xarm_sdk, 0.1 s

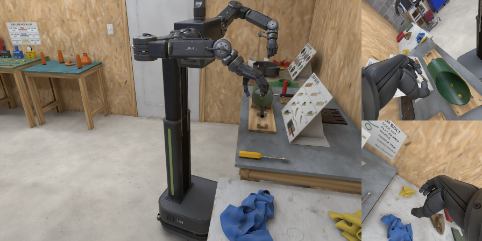R 454 -438 1254, 22 0 -98, 98 1 22, 45, tips 12 11 105, 18 67 105, 3 68 105, -11 68 102, -23 70 92. L 360 366 1205, -1 1 -100, -23 97 1, 12, tips 14 -22 90, 15 -56 92, 5 -37 63, -8 -33 55, -18 -33 50. Base. Camera 630 -1387 1595, -41 80 -43, 89 45 -3
right.set_servo_cartesian([453.7, -438.3, 1253.9, 167.5, 0.0, 90.3])
right.set_gripper_position(470)
right.move_thumb(12.4, 10.6, 104.7)
right.move_index(17.7, 67.5, 105.5)
right.move_middle(3.0, 68.2, 105.3)
right.move_ring(-10.6, 68.5, 102.3)
right.move_little(-23.4, 69.7, 91.7)
left.set_servo_cartesian([360.3, 366.3, 1204.7, 179.2, -0.3, -167.0])
left.set_gripper_position(123)
left.move_thumb(14.4, -22.2, 90.2)
left.move_index(14.6, -56.1, 92.1)
left.move_middle(5.5, -36.8, 62.6)
left.move_ring(-8.3, -33.4, 55.2)
left.move_little(-18.1, -32.6, 50.3)
base.move(0.0, 0.0, 0.0)

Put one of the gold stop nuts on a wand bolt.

right.set_servo_cartesian([459.4, -437.4, 1251.9, 167.7, 0.1, 90.3])
right.set_gripper_position(469)
right.move_thumb(12.4, 10.7, 104.7)
right.move_middle(3.0, 68.0, 105.3)
right.move_ring(-10.6, 68.3, 102.3)
left.set_servo_cartesian([365.7, 367.2, 1202.7, 179.2, -0.5, -167.0])
left.move_thumb(14.5, -22.2, 90.1)
left.move_index(14.6, -56.0, 92.1)
left.move_middle(5.5, -36.9, 62.1)
left.move_ring(-8.3, -33.6, 54.6)
left.move_little(-17.7, -32.7, 49.9)
base.move(36.8, 9.2, 0.1)
